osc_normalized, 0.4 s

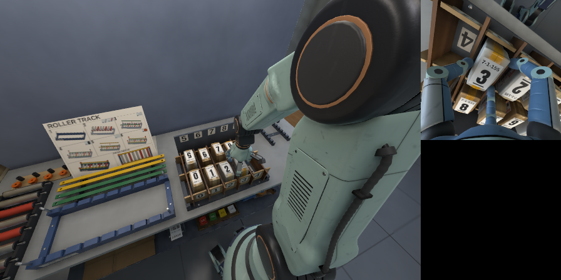R 284 -125 965, -1 -3 -100, 18 98 -4, 70, tips 0 -44 147, 36 22 147, -37 22 146. Base. Head -30 47. Camera 41 170 1528, 58 -34 -74, -51 -86 0

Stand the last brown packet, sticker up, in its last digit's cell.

[-0.016, -0.062, 0.322, 0.000, 0.000, 0.000, -0.12, 0.000, -0.027, 0.000, 0.029, 0.012, 0.000, -0.028, 0.012, 0.001, 0.000, 0.000, 0.000, 0.000, 0.000]
